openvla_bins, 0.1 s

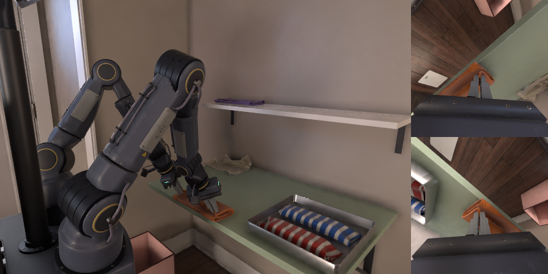R 31 253 922, 38 78 50, -93 32 20, 3. L -105 221 1074, 37 78 51, 1 -55 84, 4. Base. Camera 489, -1 -98 -22

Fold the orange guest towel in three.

128 128 128 128 128 128 1 128 128 128 128 128 128 2 128 128 128
